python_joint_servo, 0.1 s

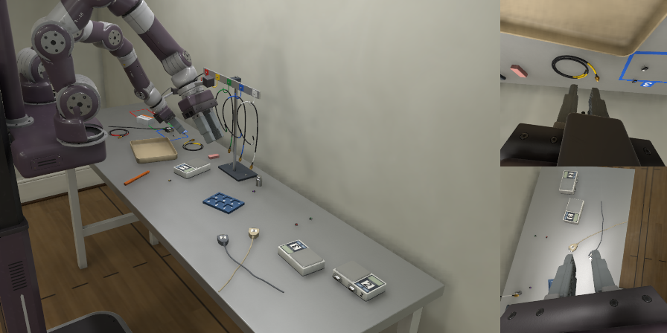R joints 14 -15 46 111 118 -33 109, 358 -374 314, 19 -54 -82, -95 -33 0, 27. L joints 16 47 48 58 107 20 46, 603 272 77, 59 -16 -79, 26 97 0, 21. Torso joints 845. Base. Camera -318 -1441 819, 54 72 -43, 81 -59 3
right.servo_j([0.250, -0.270, 0.811, 1.939, 2.061, -0.572, 1.900])
right.gripper.move(0.027)
left.servo_j([0.285, 0.818, 0.837, 1.007, 1.868, 0.344, 0.809])
left.gripper.move(0.021)
torso.move(0.845)
base.move(0.000, 0.000, 0.000)

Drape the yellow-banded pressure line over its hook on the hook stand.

right.servo_j([0.250, -0.267, 0.810, 1.936, 2.061, -0.572, 1.899])
left.servo_j([0.259, 0.887, 0.778, 0.976, 1.857, 0.310, 0.855])
